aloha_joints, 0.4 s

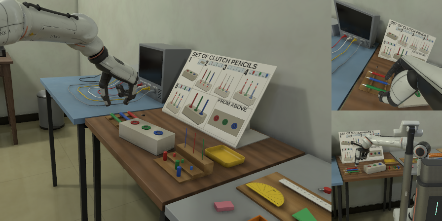R joints -59 0 95 -45 62 54, 424 489 98, -1 26 -96, 100 8 2, 28, tips 22 30 177, 22 96 178, 9 62 105, -14 57 94, -31 56 84. Torso joints 162. Camera 249 -454 388, 34 89 -32, 94 -34 6
[-1.029, 0.006, 1.666, -0.784, 1.079, 0.937, 0.21, 0.022, 0.030, 0.177, 0.022, 0.096, 0.178, 0.009, 0.062, 0.105, -0.014, 0.057, 0.094, -0.031, 0.056, 0.084, 0.162]

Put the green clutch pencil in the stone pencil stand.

[-1.008, -0.006, 1.695, -0.727, 1.032, 0.959, 0.05, 0.022, 0.043, 0.177, 0.022, 0.084, 0.178, 0.009, 0.062, 0.105, -0.014, 0.057, 0.094, -0.031, 0.056, 0.085, 0.162]
